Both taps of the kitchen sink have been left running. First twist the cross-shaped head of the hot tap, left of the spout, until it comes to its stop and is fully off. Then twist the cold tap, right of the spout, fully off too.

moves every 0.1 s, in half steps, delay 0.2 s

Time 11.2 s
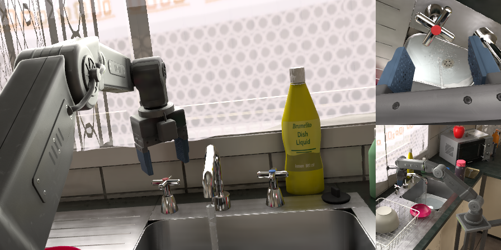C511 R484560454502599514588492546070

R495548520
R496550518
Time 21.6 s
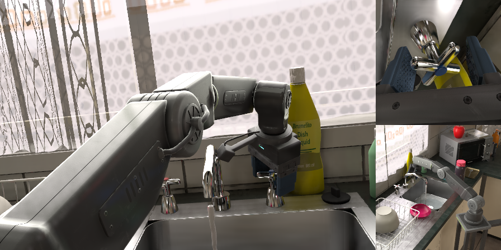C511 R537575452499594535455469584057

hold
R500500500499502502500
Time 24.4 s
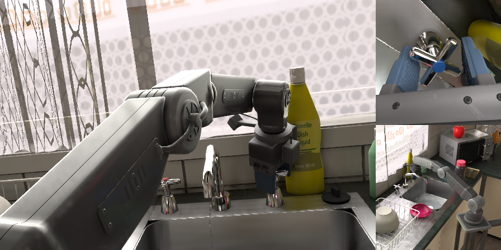C511 R538575452501594534568475569055

R497504505500508509500
R497504505501508507500
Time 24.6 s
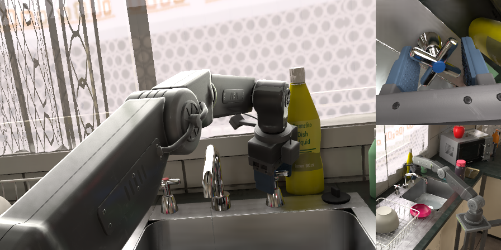C511 R538575452501594534570475567055

R497504505501508507500
R497504505503508508500
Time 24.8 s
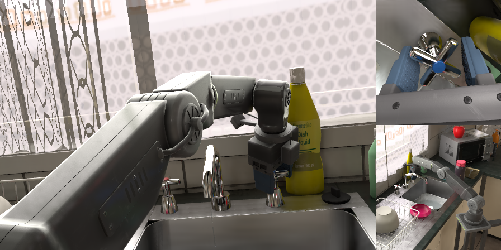C511 R538575452500594533572477565055

R497504505503510508500
R497502505503512508500
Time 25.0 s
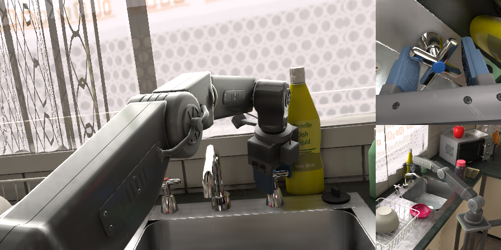C511 R538575452500594533574478563055

R497502505501512507500
R497502505501510507500
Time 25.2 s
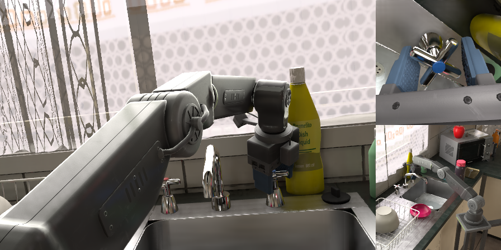C511 R538575452500594533576479561055

R497502505502508505500
R500500500500500500500
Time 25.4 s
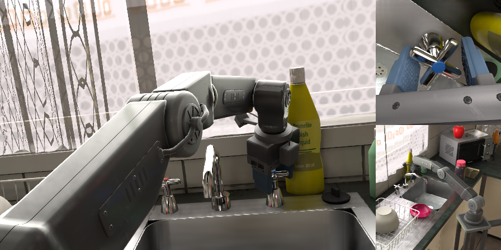C511 R538575452500594533578480559055

hold
hold
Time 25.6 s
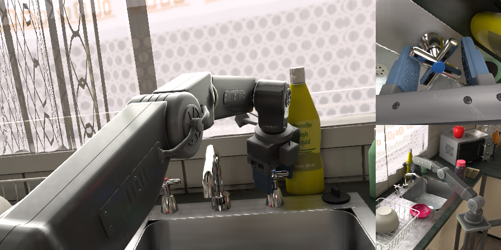C511 R538575452500594533578480559055

hold
hold
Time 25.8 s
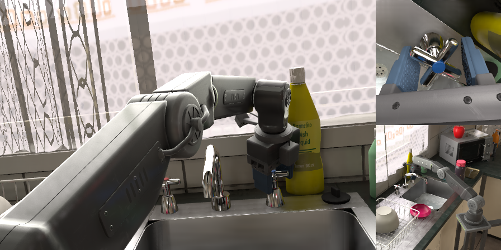C511 R538575452500594533578480559055

R500500500500500500515
hold
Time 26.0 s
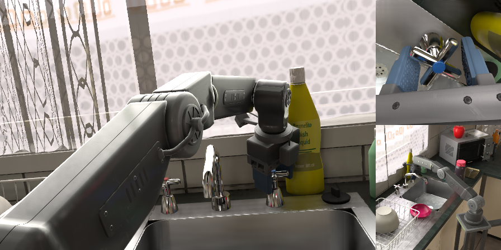C511 R538575452500594533578480559055

hold
hold
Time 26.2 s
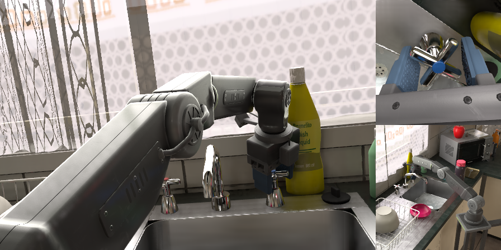C511 R538575452500594533578480559055

hold
hold
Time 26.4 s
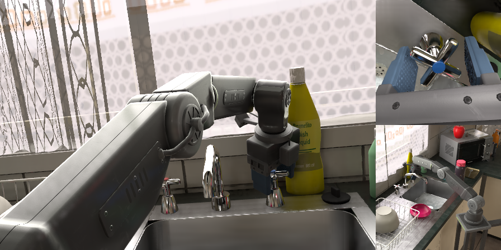C511 R538575452500594533578480559070

R499492497
R500474491
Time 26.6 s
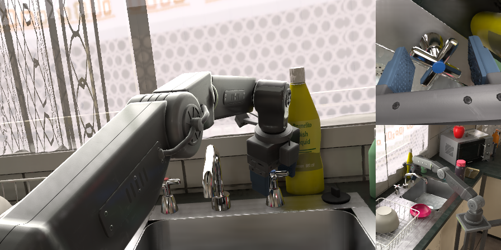C511 R538575452500594533578480559070

R499450484
R498428477
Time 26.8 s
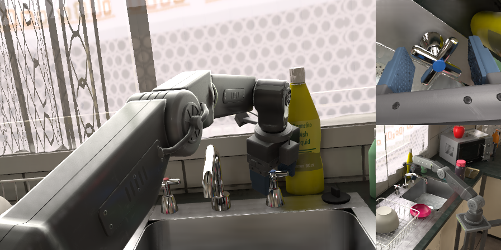C511 R538574451500594533578480559070

R496412471
R496404467
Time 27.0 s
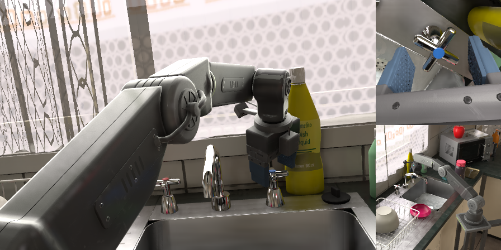C511 R537565449500594533578480559070

R496404467
R496412471
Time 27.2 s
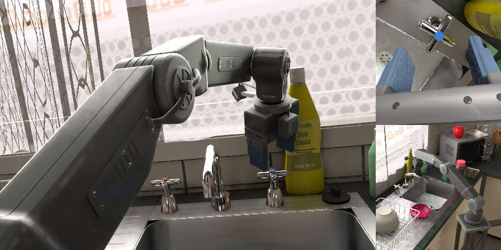C511 R537555445500594533578480559070

R496428476
R498446481
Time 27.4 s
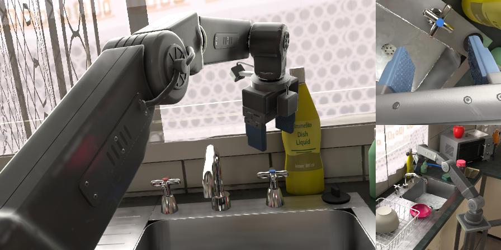C511 R537548443500594533578480559070

R499466488
R500484496
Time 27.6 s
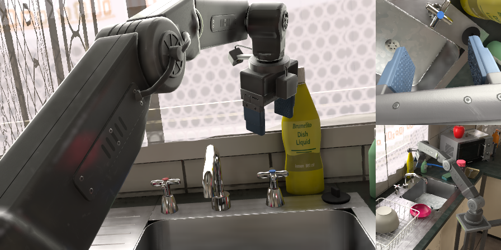C511 R536539440500594533578480559070

R498498499
hold
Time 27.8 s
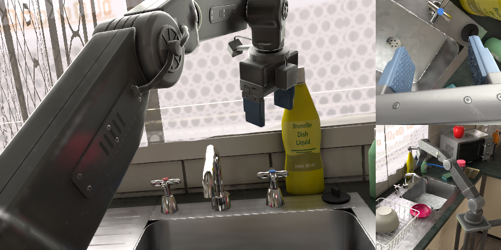C511 R536537439500594533578480559070

hold
hold
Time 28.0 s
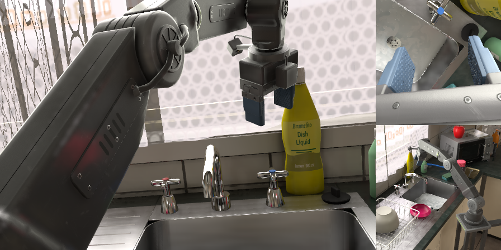C511 R536537439500594533578480559070

hold
hold
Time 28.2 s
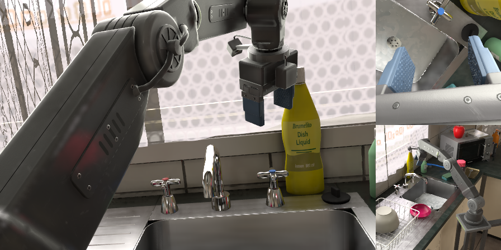C511 R536537439500594533578480559070

hold
hold
